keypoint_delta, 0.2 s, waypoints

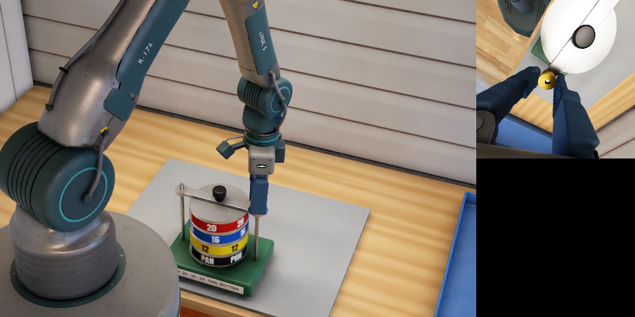R 60 997 1212, -1 100 0, 0 0 100, 28. Base. Camera 1203, 1 60 80, 100 -2 0

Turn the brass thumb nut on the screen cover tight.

R510500495469501520534501476 B500500500
